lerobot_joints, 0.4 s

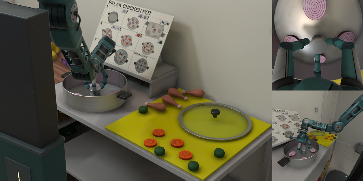R joints -16 28 71 39 -90 103, 507 198 53, 0 0 -100, 11 -99 0, 55, tips 0 -35 152, 32 18 152, -31 18 152. Torso joints 781. Base. Camera -947 -932 978, 76 47 -46, 53 -85 1
{"j1.pos": -16.3, "j2.pos": 27.5, "j3.pos": 71.2, "j4.pos": 39.4, "j5.pos": -90.2, "j6.pos": 103.3, "grip.pos": 37, "thumb_x.pos": 0.0, "thumb_y.pos": -35.2, "thumb_z.pos": 152.0, "index_x.pos": 31.7, "index_y.pos": 18.3, "index_z.pos": 152.1, "middle_x.pos": -31.1, "middle_y.pos": 17.9, "middle_z.pos": 152.2, "t1.pos": 780.6, "forward.pos": 0.0, "left.pos": 0.0, "turn_left.pos": 0.0}

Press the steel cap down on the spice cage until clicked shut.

{"j1.pos": -16.3, "j2.pos": 27.7, "j3.pos": 73.9, "j4.pos": 39.4, "j5.pos": -92.3, "j6.pos": 105.1, "grip.pos": 27, "thumb_x.pos": 0.0, "thumb_y.pos": -26.5, "thumb_z.pos": 152.1, "index_x.pos": 23.1, "index_y.pos": 13.3, "index_z.pos": 152.1, "middle_x.pos": -23.1, "middle_y.pos": 13.3, "middle_z.pos": 152.2, "t1.pos": 780.6, "forward.pos": 0.0, "left.pos": 0.0, "turn_left.pos": 0.0}
